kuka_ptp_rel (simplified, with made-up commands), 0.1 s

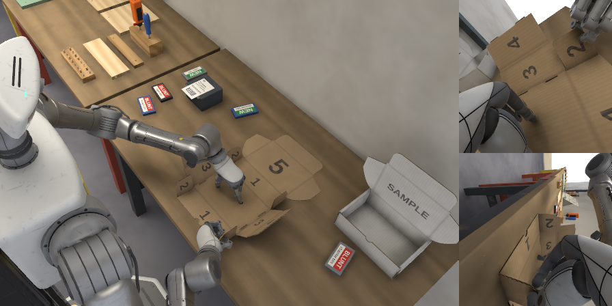R joints -7 45 -50 127 -4 -29 -34, 433 -145 56, 78 0 -62, 1 100 2, 1, tips 18 38 123, 19 64 124, 7 47 80, -11 43 72. L joints 34 25 -54 98 50 -59 -13, 557 -12 17, 1 -1 -100, -28 96 -1, 61, tips 10 4 134, 16 -97 138, 7 -47 71, -11 -45 63. Torso joints 794. Base. Camera 61 -603 1176, 41 49 -77, 79 -61 3

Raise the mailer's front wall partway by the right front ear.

R: PTP_REL {A1 0.02, A2 -0.02, A3 0.03, A4 -0.28, A5 0.05, A6 0.25, A7 -0.03}
R: GRIP(0.0)
R: SET_thumb({thumb_x 0.3, thumb_y 1.8, thumb_z 0.0})
R: SET_index({index_x 0.1, index_y -1.4, index_z 0.1})
L: GRIP(39.3)
L: SET_middle({middle_x 0.0, middle_y -1.0, middle_z -0.9})
L: SET_ring({ring_x 0.0, ring_y -0.8, ring_z -0.9})
